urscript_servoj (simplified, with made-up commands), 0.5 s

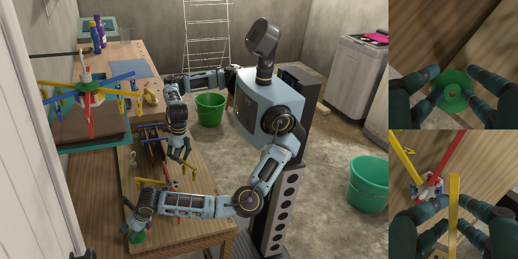R joints 81 17 -82 103 83 -98 -129, 394 7 983, -1 -1 -100, -83 -56 1, 5, tips 19 -10 130, 19 11 131, -19 10 131, -19 -12 130. L joints 49 34 -47 69 -115 71 -121, 616 211 858, 26 -32 -91, -77 -63 0, 33, tips 19 25 131, 19 -24 131, -19 -20 133, -19 18 133. Torso joints 721. Base. Camera 612 944 1750, -24 -80 -54, -96 28 1
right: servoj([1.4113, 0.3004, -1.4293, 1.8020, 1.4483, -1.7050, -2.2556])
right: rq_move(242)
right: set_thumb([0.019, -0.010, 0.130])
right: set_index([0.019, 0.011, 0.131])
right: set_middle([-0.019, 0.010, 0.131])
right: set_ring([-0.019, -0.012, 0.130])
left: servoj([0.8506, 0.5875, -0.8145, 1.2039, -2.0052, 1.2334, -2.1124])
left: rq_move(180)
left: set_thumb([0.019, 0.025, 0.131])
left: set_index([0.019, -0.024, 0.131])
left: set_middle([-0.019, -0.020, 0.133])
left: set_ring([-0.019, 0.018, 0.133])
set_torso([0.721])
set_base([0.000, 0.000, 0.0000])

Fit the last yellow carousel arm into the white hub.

right: servoj([1.4162, 0.0546, -1.5026, 1.5835, 1.4240, -1.6326, -2.6537])
right: rq_move(255)
right: set_thumb([0.019, 0.008, 0.121])
right: set_index([0.019, -0.018, 0.113])
right: set_middle([-0.019, -0.019, 0.112])
right: set_ring([-0.019, 0.017, 0.113])
left: servoj([0.8517, 0.5866, -0.8147, 1.2038, -2.0053, 1.2344, -2.1116])
left: set_index([0.019, -0.025, 0.131])
left: set_middle([-0.019, -0.012, 0.131])
left: set_ring([-0.019, 0.009, 0.130])
set_base([0.000, 0.000, -0.0001])
